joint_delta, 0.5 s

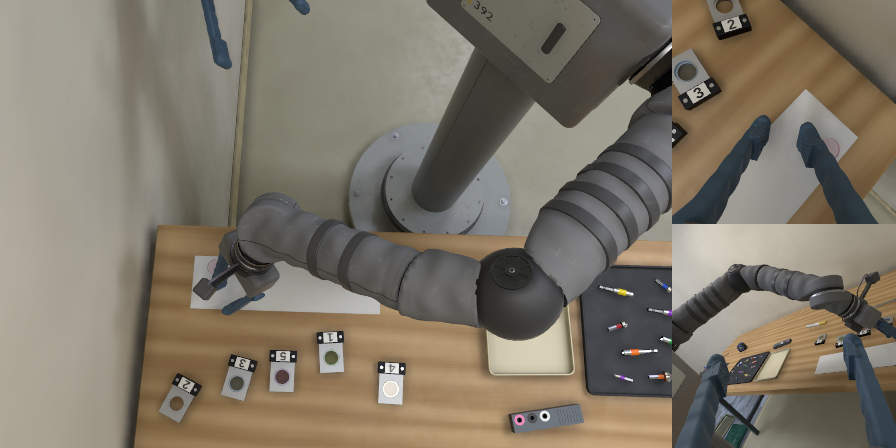R joints 1 26 36 129 -98 110 -51, 361 -245 302, 28 96 -7, 87 -29 -39, 124. L joints 95 4 -120 78 -127 62 61, 656 -51 46, 48 -7 -87, -18 -98 -2, 31. Camera 599 152 1013, -17 -16 -97, -73 69 1

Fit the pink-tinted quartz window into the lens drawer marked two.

R500500500500500500500500 L462438524418556469385500
